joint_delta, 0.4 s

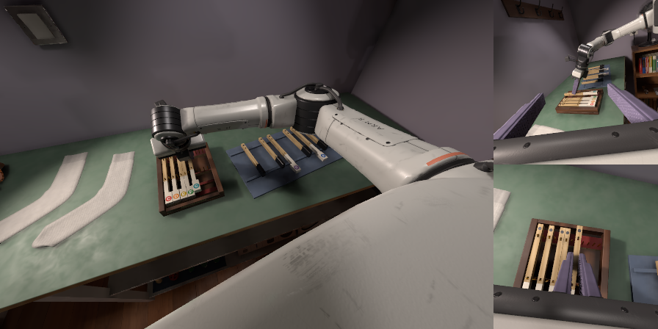R joints 80 15 -89 88 -129 83 81, 585 -31 72, 50 -5 -87, -9 -100 0, 11. L joints 5 51 26 92 -49 92 -72, 420 336 261, 30 -95 -12, -95 -28 -13, 128. Torso joints 335. Base. Head -27 50. Camera 139 -35 499, 57 -29 -77, -45 -89 0

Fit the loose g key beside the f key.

R487498492495487489505489 B500500500 E500500
